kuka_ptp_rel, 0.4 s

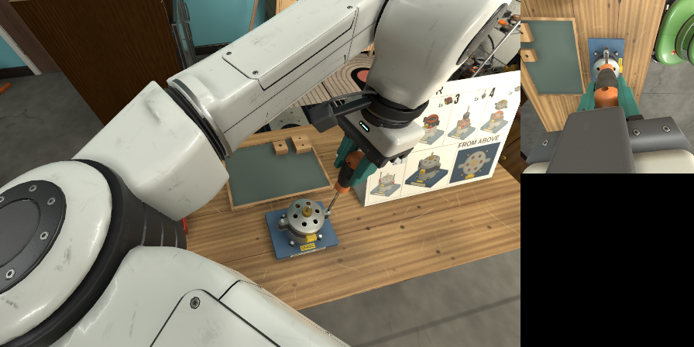R joints -55 83 82 118 -87 -102 14, 698 -15 263, 0 2 -100, -97 -23 0, 31. Torso joints 486. Base. Head -12 56. Camera 512 181 576, 55 -11 -83, -20 -98 0

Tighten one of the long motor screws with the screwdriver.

PTP_REL {A1 -0.06, A2 -0.01, A3 -0.11, A4 0.10, A5 0.54, A6 0.71, A7 49.19}
GRIP(0.0)
